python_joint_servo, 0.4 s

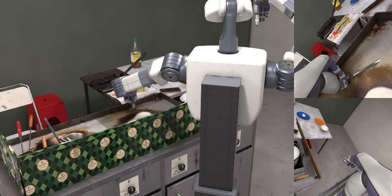R joints 109 20 -70 72 -110 97 -132, 642 -82 800, 0 0 -100, 100 0 0, 96, tips 15 -12 123, 21 106 124, 4 106 125, -13 107 122, -28 104 102. L joints 30 58 -41 59 47 -38 37, 569 615 260, 0 0 -100, -85 -53 0, 0, tips 13 -41 124, 17 -51 126, 6 -44 67, -10 -41 60, -21 -40 54. Torso joints 834. Base. Camera -1330 -143 1236, 86 30 -41, 31 -95 -4
right.servo_j([1.897, 0.345, -1.226, 1.263, -1.928, 1.692, -2.298])
right.gripper.move(0.096)
right.move_thumb(0.015, -0.012, 0.123)
right.move_index(0.021, 0.106, 0.124)
right.move_middle(0.004, 0.106, 0.125)
right.move_ring(-0.013, 0.107, 0.122)
right.move_little(-0.028, 0.104, 0.102)
left.servo_j([0.527, 1.018, -0.720, 1.024, 0.820, -0.668, 0.648])
left.gripper.move(0.000)
left.move_thumb(0.013, -0.041, 0.124)
left.move_index(0.017, -0.051, 0.126)
left.move_middle(0.006, -0.044, 0.067)
left.move_ring(-0.010, -0.041, 0.060)
left.move_little(-0.021, -0.040, 0.054)
torso.move(0.834)
base.move(0.000, 0.000, 0.000)

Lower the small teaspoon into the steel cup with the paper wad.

left.servo_j([0.530, 1.058, -0.695, 1.115, 0.764, -0.769, 0.770])
left.move_thumb(0.016, -0.054, 0.120)
left.move_index(0.019, -0.039, 0.121)
left.move_middle(0.006, -0.044, 0.065)
left.move_ring(-0.010, -0.042, 0.058)
left.move_little(-0.021, -0.041, 0.053)
